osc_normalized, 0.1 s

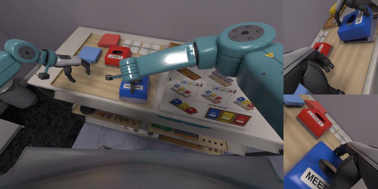R 481 52 92, 0 0 -100, 99 -10 0, 96, tips 16 -22 117, 21 116 119, 4 116 120. L 480 312 123, 0 0 -100, -72 69 0, 59, tips 14 -4 124, 21 -78 125, 4 -78 125. Base. Camera 122 3 567, 51 2 -86, 4 -100 0

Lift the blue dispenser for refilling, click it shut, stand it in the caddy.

[0.002, 0.002, 0.006, 0.000, 0.000, 0.000, -1.00, 0.000, 0.000, 0.000, 0.000, 0.000, 0.000, 0.000, 0.000, 0.000, 0.000, 0.000, 0.000, 0.000, 0.000, 0.000, -0.23, 0.000, 0.000, 0.000, 0.000, 0.000, 0.000, 0.000, 0.000, 0.000, 0.000, 0.000, 0.000]
